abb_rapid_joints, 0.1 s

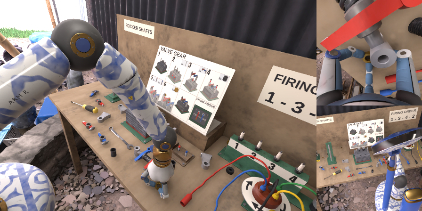R joints -2 55 -20 99 33 31 15, 523 -108 -3, 1 0 -100, 60 -80 1, 23, tips 0 -20 131, 16 9 131, -17 9 131. Torso joints 586. Base. Camera 232 -362 609, 59 60 -54, 74 -67 7
MoveAbsJ [-2.0,55.4,-19.9,99.2,33.0,30.7,14.7], vmax, fine, tool0;
g_MoveTo 22.6;
Set_thumb [0.0,-20.4,130.5];
Set_index [15.9,9.0,130.7];
Set_middle [-16.8,9.5,130.5];
Set_torso [586.2];
Set_base [0.0,0.0,0.0];

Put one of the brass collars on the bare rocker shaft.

MoveAbsJ [-2.0,55.0,-20.1,99.5,32.8,30.8,14.6], vmax, fine, tool0;
g_MoveTo 7.7;
Set_thumb [0.0,-10.4,125.5];
Set_index [0.8,0.5,120.0];
Set_middle [-2.0,1.4,120.7];
